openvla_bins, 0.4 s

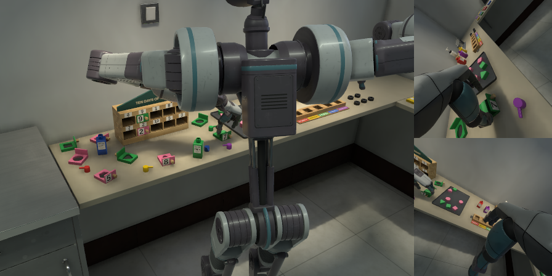R 589 -241 1611, -2 87 49, -40 -45 80, 119, tips 21 -14 152, 30 130 154, 6 130 155. L 90 -47 1785, -21 71 68, -79 29 -55, 44, tips 22 -14 153, 22 -102 155, 8 -54 93. Camera 897, 2 -87 -49

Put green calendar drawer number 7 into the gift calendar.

128 128 128 128 128 128 255 128 128 128 128 128 128 128 128 128 129 128 127 129 127 131 94 128 128 128 128 128 128 128 128 128
